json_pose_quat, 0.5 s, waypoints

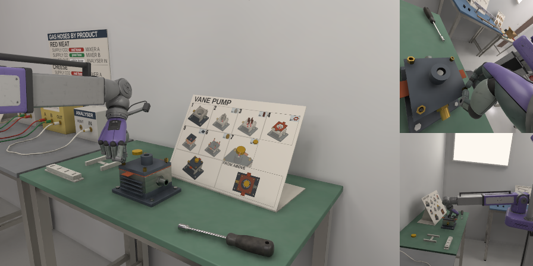R 636 152 914, 6 2 -100, -68 -73 -5, 0, tips 18 37 104, 20 56 102, 7 33 75, -8 29 68, -18 31 60. Base. Camera 194 -651 1235, 67 70 -25, 72 -69 -1
{"arm": {"position": [0.636, 0.152, 0.914], "rotation": [0.019, -0.930, 0.365, -0.022], "gripper": 0.000, "thumb": [0.018, 0.037, 0.104], "index": [0.020, 0.056, 0.102], "middle": [0.007, 0.033, 0.075], "ring": [-0.008, 0.029, 0.068], "little": [-0.018, 0.031, 0.060]}, "base": [0.000, 0.000, 0.000]}

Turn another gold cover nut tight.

{"arm": {"position": [0.635, 0.149, 0.913], "rotation": [0.002, -0.980, -0.199, 0.002], "gripper": 0.004, "thumb": [0.017, 0.032, 0.104], "index": [0.017, 0.067, 0.106], "middle": [0.006, 0.035, 0.085], "ring": [-0.009, 0.029, 0.073], "little": [-0.018, 0.032, 0.065]}}
